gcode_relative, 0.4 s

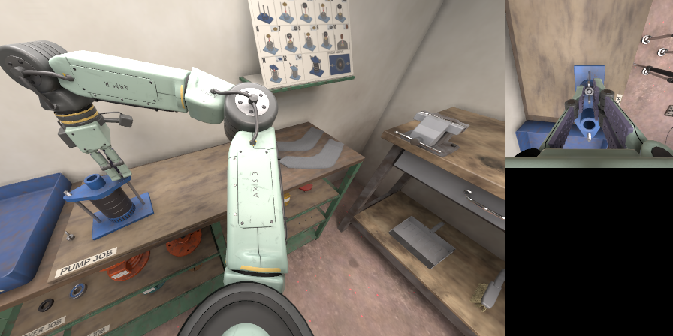R 602 321 176, 1 1 -100, -88 -47 -1, 13. Base. Camera 239 -7 487, 74 -7 -67, -9 -100 0

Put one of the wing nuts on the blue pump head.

G91 G1 X0.4 Y0.8 Z0.9 A0.2 B0.2 C-10.0 S0.2
